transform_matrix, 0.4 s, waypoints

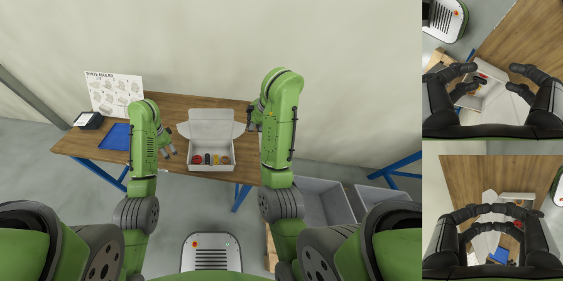R 534 -175 311, 44 -1 -90, -90 9 -43, 0, tips 18 -8 130, 18 4 130, -18 6 130, -18 -7 130. L 486 199 174, 9 -8 -99, 85 52 4, 48, tips 18 33 132, 18 -31 130, -18 -31 131, -18 31 130. Base. Head 0 52. Camera 107 0 730, 62 0 -79, 0 -100 0
right matrix: -0.080 -0.896 0.436 0.534 -0.996 0.086 -0.007 -0.175 -0.031 -0.435 -0.900 0.311; gripper: 0.000; thumb: 0.018 -0.008 0.130; index: 0.018 0.004 0.130; middle: -0.018 0.006 0.130; ring: -0.018 -0.007 0.130
left matrix: -0.512 0.854 0.090 0.486 0.851 0.518 -0.080 0.199 -0.115 0.036 -0.993 0.174; gripper: 0.048; thumb: 0.018 0.033 0.132; index: 0.018 -0.031 0.130; middle: -0.018 -0.031 0.131; ring: -0.018 0.031 0.130
base: 0.000 0.000 0.000
head: 0.000 0.907

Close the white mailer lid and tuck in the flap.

right matrix: -0.002 -0.942 0.336 0.589 -1.000 0.001 -0.003 -0.094 0.002 -0.336 -0.942 0.326; thumb: 0.018 -0.007 0.129; index: 0.018 0.003 0.129; middle: -0.018 0.004 0.129; ring: -0.018 -0.004 0.129
left matrix: -0.227 0.967 0.119 0.508 0.966 0.239 -0.098 0.225 -0.123 0.093 -0.988 0.180; gripper: 0.047; thumb: 0.018 0.032 0.130; index: 0.018 -0.032 0.130; middle: -0.018 -0.032 0.131; ring: -0.018 0.032 0.130
